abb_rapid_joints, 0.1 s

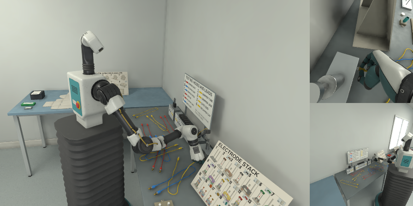R joints 13 32 81 7 -89 131, 450 -534 48, 50 5 -86, -54 -76 -36, 0, tips 15 35 106, 19 55 109, 6 46 62, -10 43 55, -22 42 50. Torso joints 419. Base. Camera -495 -1080 846, 64 68 -37, 74 -68 4
MoveAbsJ [13.2,31.8,81.2,6.7,-88.7,130.9], vmax, fine, tool0;
g_MoveTo 0.0;
Set_thumb [15.0,35.4,106.3];
Set_index [18.6,54.7,109.2];
Set_middle [6.3,45.6,62.2];
Set_ring [-10.0,43.1,55.3];
Set_little [-22.1,42.2,50.4];
Set_torso [418.5];
Set_base [0.0,0.0,0.0];

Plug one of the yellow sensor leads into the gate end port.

MoveAbsJ [13.6,31.8,80.8,6.8,-88.8,130.7], vmax, fine, tool0;
g_MoveTo 2.7;
Set_thumb [13.0,32.4,105.3];
Set_index [18.6,58.7,109.2];
Set_middle [6.3,45.6,62.3];
Set_ring [-10.1,44.1,54.9];
Set_little [-21.7,42.2,50.4];
Set_base [-0.1,0.1,0.0];
